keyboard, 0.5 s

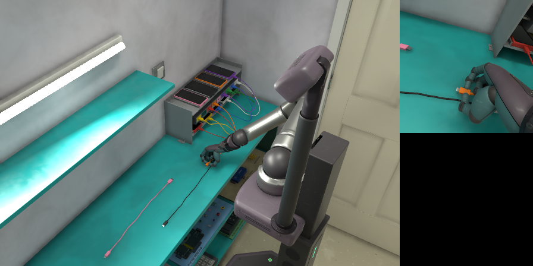R 53 1366 1389, -27 92 -29, -74 0 67, 1, tips 18 35 106, 21 57 108, 6 43 70, -10 40 62, -21 39 55. Base. Camera 2165, 1 64 77, 100 -1 0

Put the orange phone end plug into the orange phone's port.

> r19 x1 thumb -1 -7 5 index -2 6 5 middle 0 0 -5 ring 0 1 -3 little -1 0 -3
